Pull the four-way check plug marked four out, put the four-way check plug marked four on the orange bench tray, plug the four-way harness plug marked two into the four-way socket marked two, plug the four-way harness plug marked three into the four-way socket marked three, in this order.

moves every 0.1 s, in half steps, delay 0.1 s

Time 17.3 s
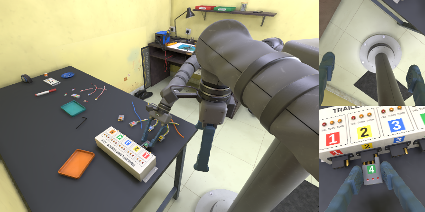C537 R482649374458575449423500563032e556581475 L526587321500600500521500598124e553531242

R506504506502520500500e512518501
R508504505502538500500
R509504509500518500500
R505502512498494498500
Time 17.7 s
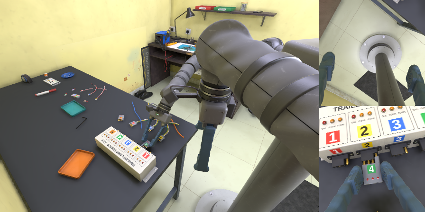C537 R483649375455575451426499567032e557582475 L526587321500600500521500598124e553531242

R505502514500486498500
R507502514
hold
hold
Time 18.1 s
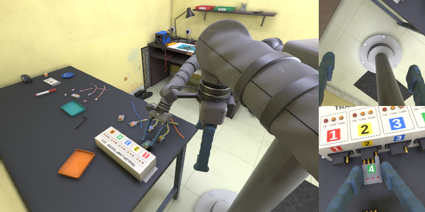C537 R483649376458575448422500563032e557581476 L526587321500600500521500598124e553531242

R502500502500498500500
hold
hold
hold
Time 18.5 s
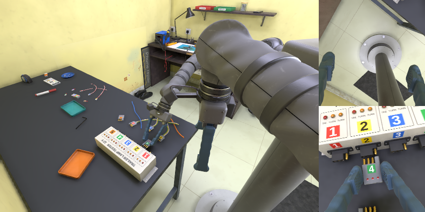C537 R484649377459575448422500562032e558580476 L526587321500600500521500598124e553531242

R502496502
R504488506
R505472510
R503456508498500502500
R482444501498506502500
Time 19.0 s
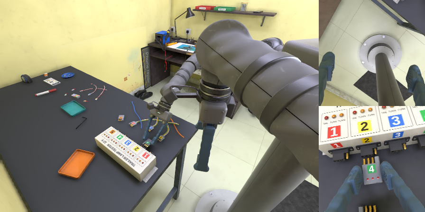C537 R484648377459575448422500562032e559579477 L526587321500600500521500598124e553531242

R457440491500512502500
R418448474500522500500
R385460463500530500500
R358474453500536500500
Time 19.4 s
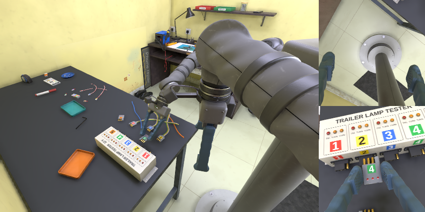C537 R479640377456574450425500566032e557578476 L526587321500600500521500598124e553531242

R344482448500542500500e402548395
R335486444500544502500e397540381
R331490445502546502500
R331494445502546502500
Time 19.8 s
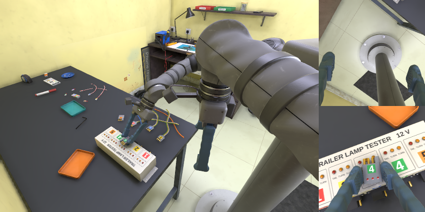C537 R457636369448575459439501579032e543585462 L526587321500600500521500598124e553531242

R333500444502544502500
R339510444500542502500
R345526446500538502500e427500337
R360540450502534502500e436482342
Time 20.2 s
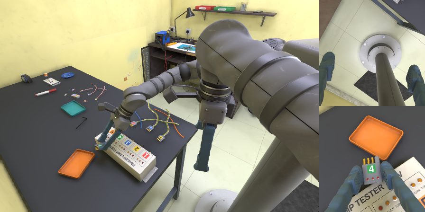C537 R432636361440575472458501591032e528588440 L526587321500600500521500598124e553531242

R376548457502528504500e446474350
R403540469502522504500e460472375
R430530479502516504500e475476404
R459518489e485482441
